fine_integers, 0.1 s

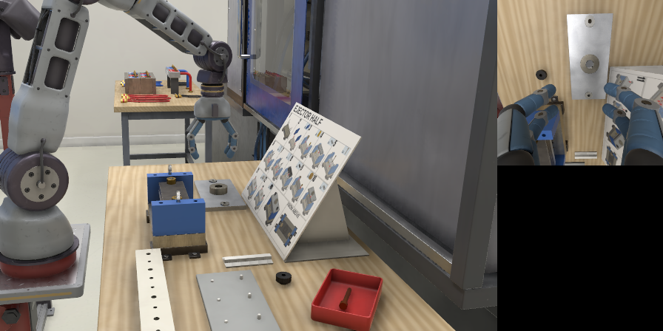R 731 190 991, 0 0 -100, 100 0 0, 72, tips 18 -44 146, 18 44 146, -18 44 147, -18 -44 146. Base. Camera 504 -1166 1353, 23 93 -28, 97 -23 2
73053,19005,99112,22263,22164,-68,7189,1837,-4373,14617,1842,4416,14649,-1842,4399,14652,-1842,-4423,14608,0,0,0

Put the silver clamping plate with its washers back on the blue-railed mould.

74788,21805,94900,22271,22170,58,7191,1837,-4449,14605,1842,4464,14647,-1842,4411,14656,-1842,-4479,14602,3,-18,0
